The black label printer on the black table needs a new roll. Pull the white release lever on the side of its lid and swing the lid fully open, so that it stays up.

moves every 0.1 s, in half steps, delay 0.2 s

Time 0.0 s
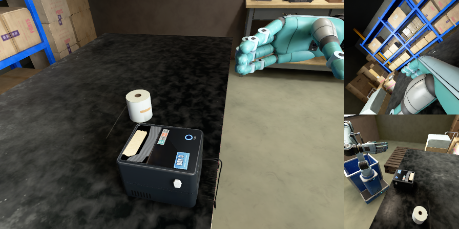C536 R544534329452516413412493547114t518487647i525624648m505625649r485625645l467623622e645514268

hold
Rm500498500
Ri497500500m500477498r500488501l500497501
Ri495500500m500448482r500451492l502474508
Ri494500499m502435454r502430465l507437495
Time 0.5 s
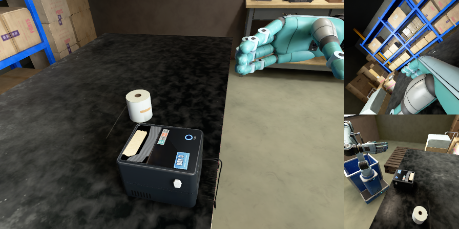C536 R544534329452516413412493547112t518487647i523624648m505610648r485618645l467620624e645514268

Rm503453449r503440437l509428462
Rm502480463r503472444l505454445
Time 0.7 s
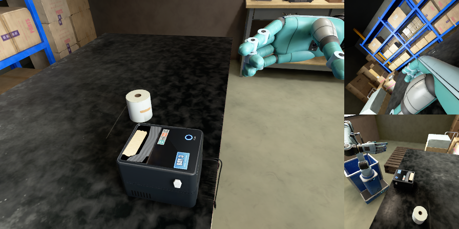C536 R544534329452516413412493547086t518487647i520621649m506562618r486563624l471576627e645514268

Rm501495485l502486455
Rm500498492l500502483
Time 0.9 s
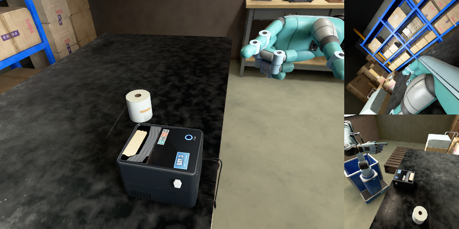C536 R544534329452516413412493547081t518487647i519619649m507552595r488548583l474545583e645514268

Ri499501500m500500495r500500498l501501493
R500504507t500503501i499498500r500500499
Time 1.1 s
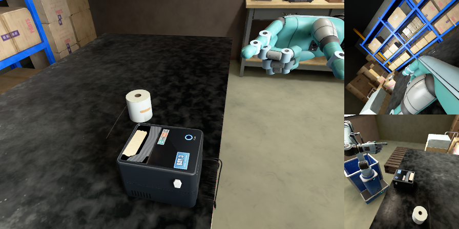C536 R544534329452516413412493547080t518487647i519619649m507551591r488548580l474546574e645514268

R500512520501502498500t500507501i500494500
R497522540504502498500t500510501i500491500m500500499
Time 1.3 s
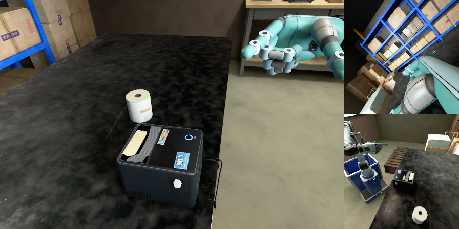C536 R544535329452516413412493547080t518488647i518619649m507552589r488548579l475547572e645514268

R496532559506504495500t500511500i500490499
R493546580509506494500t500511500i500491500
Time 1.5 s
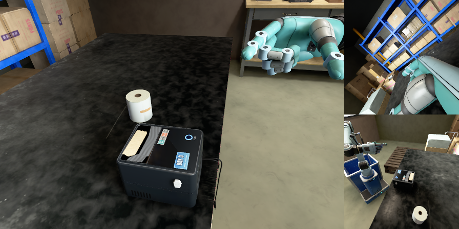C536 R544537333452517414412493548068t518496648i518611650m507552589r488548579l475547571e644514270

R494556595510506493500t500510500i500496500
R491566608512508491500t500505500i500497500
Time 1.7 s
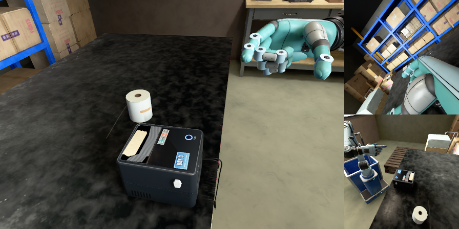C536 R544539337451520415413493548060t518501648i518606649m507552588r488548579l475547571e641513275

R491572613513508490500t499500500i499500500
R488576613514510488500t500504500i500494500m500500499r500500499
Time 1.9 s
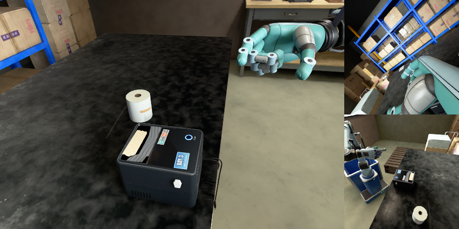C536 R543545346450523417414493550054t518506648i518605649m507552588r488548579l475547571e638513282

R487578610516510489500t500501500i500499500m500500501r500500499
R486580609517510488500t500503500i500497500m501500500
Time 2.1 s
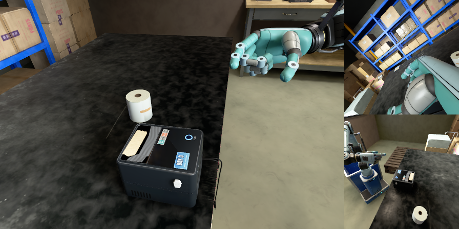C536 R542551356449528419415494552054t518506648i518603649m507552588r488548579l475547571e635513289

R484584605517512488500t500500499i500503500m500500501r500500501
R482588601520512487500t500500499i500502500
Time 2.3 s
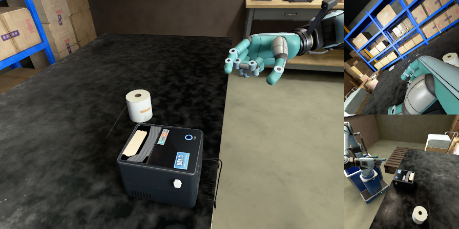C536 R540560367448535422416495554051t518508648i518601649m508552588r488548578l475547571e632514297

R478592596521514486500t500499500
R475598586522514484500
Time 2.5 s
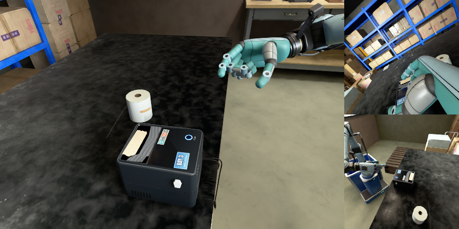C536 R539567376446541426418495557052t518508647i518603649m507552589r488548579l475547571e630515304

R470602577523516482500t500500501
R467604560526518482500
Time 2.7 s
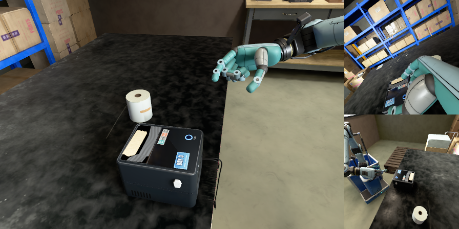C536 R537573382446546429419495559053t518507648i518603649m507552589r488548579l475547571e628516309

R466598542526518482500
R466588522525516484500
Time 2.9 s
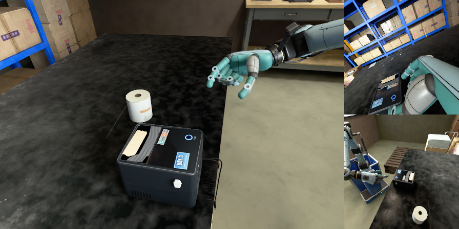C536 R535582388445553435422495562052t518507648i518603649m507552589r488548579l475547571e626518313

R469576504522514484500
R473562492517510488500
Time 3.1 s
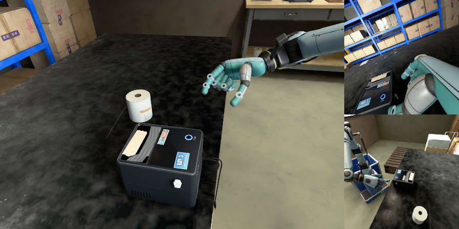C536 R532590391445560441424494565052t518508648i518603649m507552589r488548579l475547571e625518314

R480546487
R486530489
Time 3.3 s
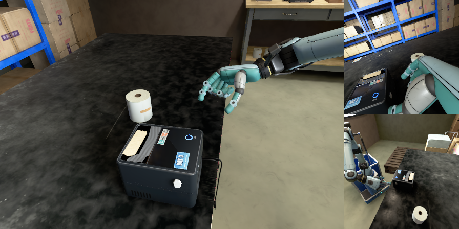C536 R529596391446565446426494567052t518508648i518603649m507552589r488548579l475547571e624519313

R492516494
hold
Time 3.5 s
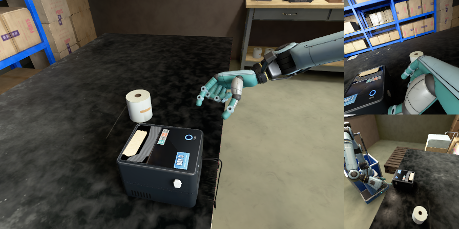C536 R528600390446566448427494568052t518508648i518603649m507552589r488548579l475547571e624519313

hold
hold
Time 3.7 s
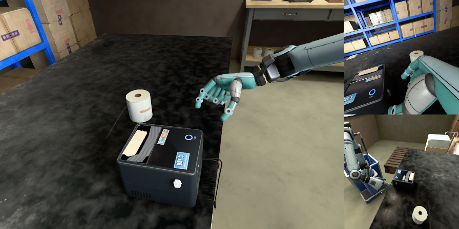C536 R528600390446567448427493568052t518508648i518603649m507552589r488548579l475547571e624519313

R498502496
R490512487
R479524474
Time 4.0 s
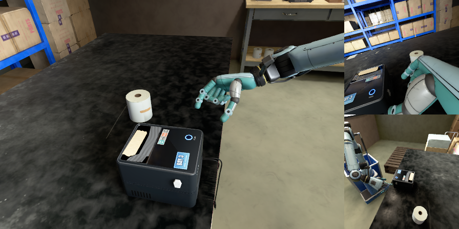C536 R527601389446567448427493568052t518508648i518603649m507552589r488548579l475547571e624519313

R469540462
R460548453
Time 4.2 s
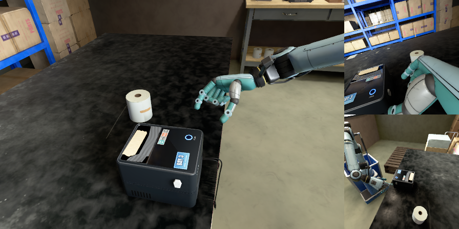C536 R526602388446567448427493568052t518508648i518603649m507552589r488548579l475547571e623519312

R459552452
R460550453
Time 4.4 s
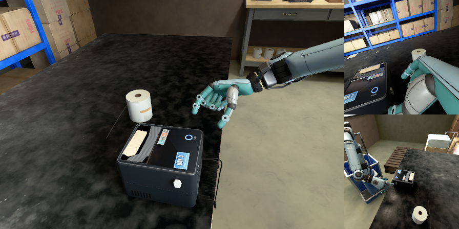C536 R523606384446567448427493568052t518508648i518603649m507552589r488548579l475547571e623520312

R467544460
R471534468
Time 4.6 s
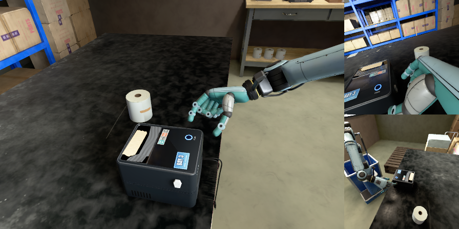C536 R519611379446567448427494568052t518508648i518603649m507552589r488548579l475547571e621520312

R478526476
R485520484
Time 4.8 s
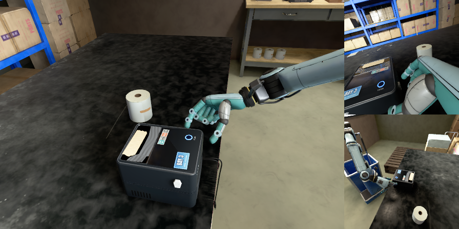C536 R517614377446567448427493568052t518508648i518603649m507552589r488548579l475547571e620521311

R492512491
hold
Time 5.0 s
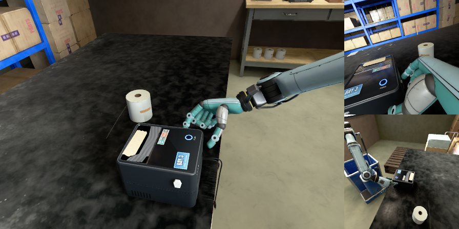C536 R515615376446567448427493568052t518508648i518603649m507552589r488548579l475547571e620521312

R498502499
hold
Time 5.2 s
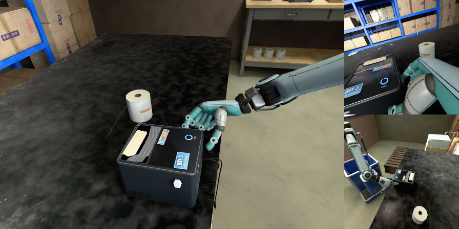C536 R515616375446567448427493568052t518508648i518603649m507552589r488548579l475547571e619522312

hold
Rt500502500i500497500
Rt500505500i500494500
Rt500509500i500490500
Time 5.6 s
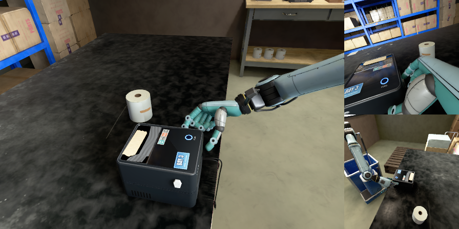C536 R515616375446567448427493568052t518508648i518603649m507552589r488548579l475547571e619522312

Rt500510500i500494500
Rt500510500i500501500
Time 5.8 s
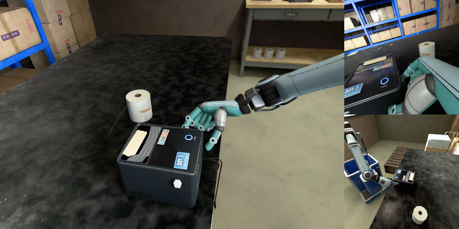C536 R515616375446567448427493568044t518514648i518599649m507552589r488548579l475547571e619522312

Rt500498500i500499500
Rt500506499i501488499m500500498r500500498l500500499
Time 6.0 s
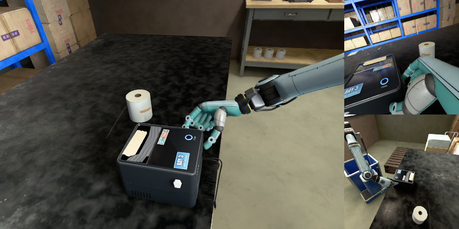C536 R515616375446567448427493568041t518517649i518600649m507552589r488548579l475547571e619522312

Rt501516497i502477497m500500496r500500496l500500497
Rt502525495i503471496l501500497
Ri502473496m500500496r500500496l501501497
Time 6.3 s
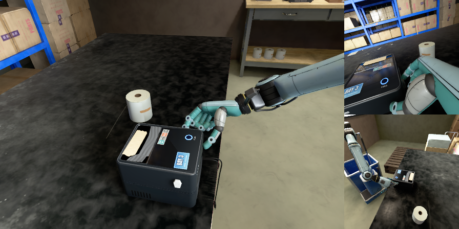C536 R515616375446567448427493568038t518519648i518598649m507552587r488548577l474547569e619522312

R503500500t502526495i502470495m500500496r500500497l501501497
R504498501t502526495r500500497
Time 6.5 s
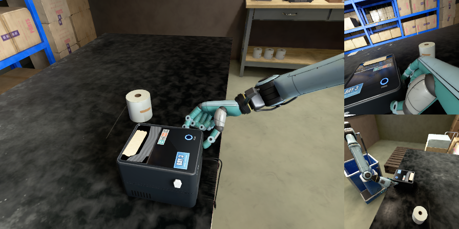C536 R515616375446567449427493568037t518520648i519597649m507552585r488548575l475547567e619522312

R503496502498500496500m500500496r500501497l500501497
R500490503498500493500t503527494i503470494m500500496r500501497
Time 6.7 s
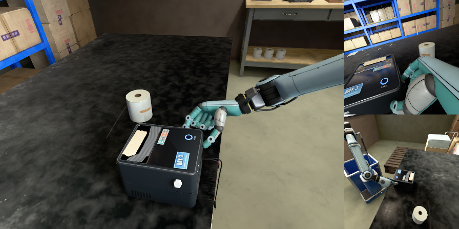C536 R515615375446567449427493568035t518520648i518596649m507552582r488548573l475548565e620522311

R498488503496500492500
Rt502527494m500500497r500501497l500501497
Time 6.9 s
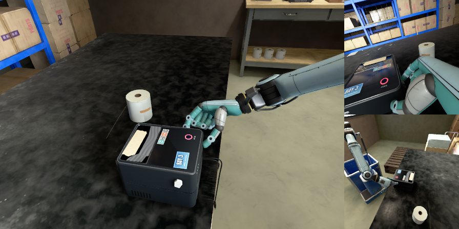C536 R515615376447567449427494568035t518521648i518595649m507552579r488548571l475549564e620521311

Rm500501497r500501497
hold
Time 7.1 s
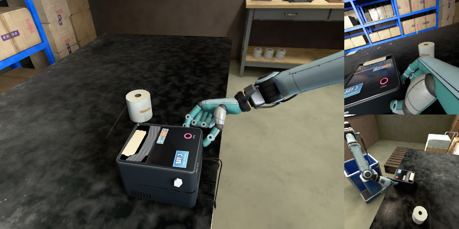C536 R515614376448568448427496568035t518520648i519595649m507552577r488549569l474549562e620521311

Rt502528494m500501498r499501498
hold
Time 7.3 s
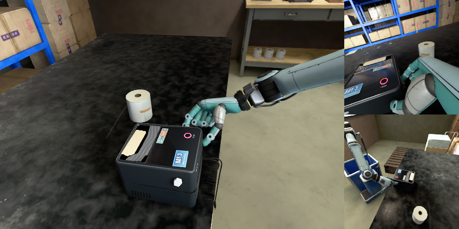C536 R515614376448568448427496568036t518520648i519595649m507553575r488550567l474550561e620521311

R502498501
R499490502499498494500r500502499
R494480501497498488500
R488466503492498481500
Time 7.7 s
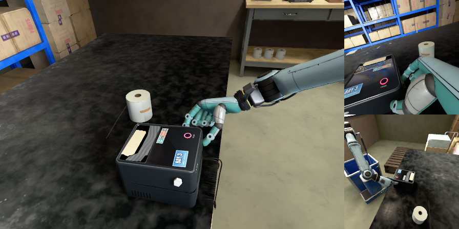C536 R515614376448568448427496568036t518520648i519595649m507553575r488550567l474550561e620521311

R479452504488500476500
R468438509481500468500
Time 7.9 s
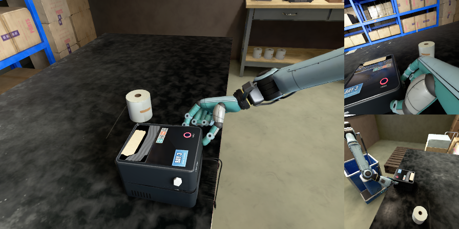C536 R514612376452569447427501568036t518521648i518595649m507553575r488551566l474550561e619520311

R459426512476502465500
R451426516472504461500
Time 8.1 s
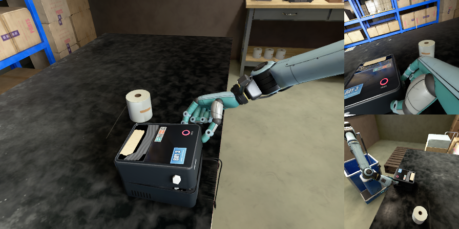C536 R513609376455570445427507568036t517520648i518594649m507553575r488551566l474550561e618518311

R445426517468506463500
R441432519465510466500
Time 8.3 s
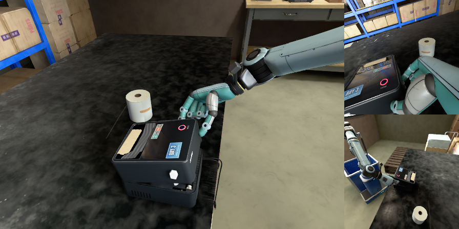C536 R509601377464570439430522568036t517520648i517594649m507553575r488551566l474550561e616518313

R438438519464514471500
R436444519462518474500
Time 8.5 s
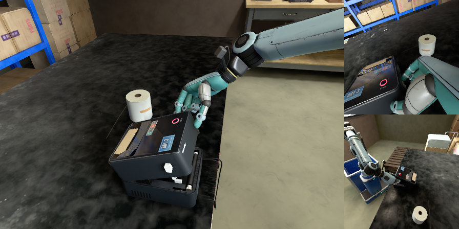C536 R506597378468569435433532567036t517520648i517594649m507553575r488551566l474550561e612518317

R434450518462520477500
R431456519462522477500
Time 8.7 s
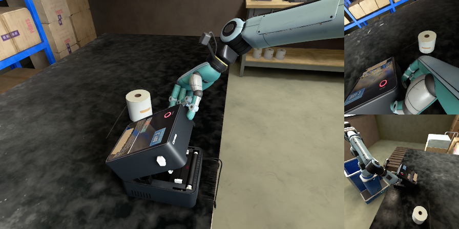C536 R501591379471565430439544566036t517520648i518594649m507553575r488551566l474550561e607520321

R430462517464526478500
R430468517466530479500
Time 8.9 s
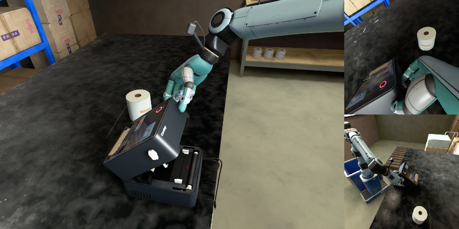C536 R496587381471559425446555564036t517520648i518594649m507553575r488551566l474550561e602522325

R428474516469532482500
R428480516470534483500t505529493
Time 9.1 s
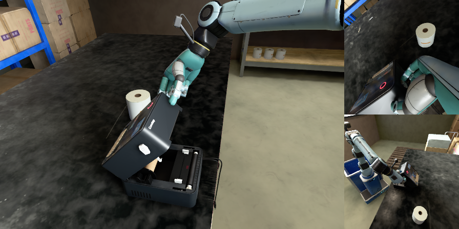C536 R490584382469554422455564562036t517520648i518594649m507553575r488551566l474550561e597525329

R426484515472536481500
R426490515474538481500
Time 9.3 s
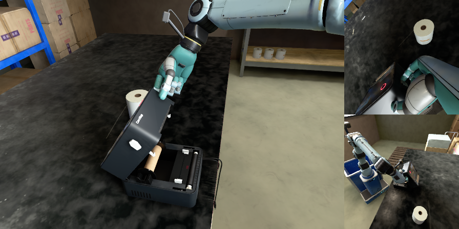C536 R485581384464549420465572560036t516520648i518594649m507553575r488551566l474550561e593528332

R425494514477540480500
R426500512481540478500
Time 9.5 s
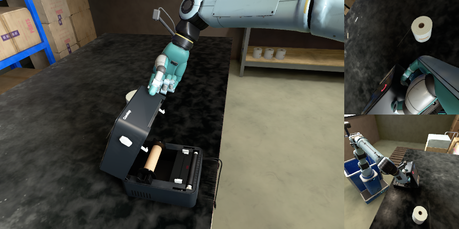C536 R477580385458544421477580556035t517520648i518594649m507553575r488551566l474550561e588531335

R424504511484540478500
R424508511488540476500
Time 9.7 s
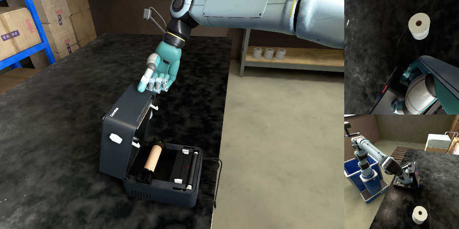C536 R471579387452542423489584553035t518521648i518594649m507553575r488551566l474550561e584534337

R424514511489540474500
R430516507492536477500
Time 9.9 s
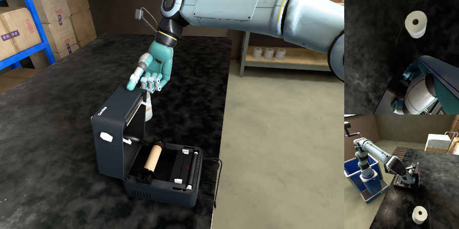C536 R466579388447542426497586551035t519521648i518594649m507553575r488551566l474550561e579538339

R438518506494532478500
R450516503496524482500
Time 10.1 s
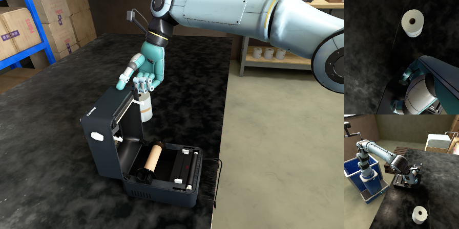C536 R460580389443545431509587549035t519521648i518594649m507553575r488551566l474550561e573542341

R463514502498518486500
hold
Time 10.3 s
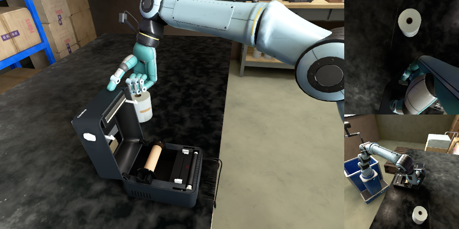C536 R455582390440548436519587546035t520521648i518594649m507553575r488551566l474550561e569546342

R488504496
R495502496
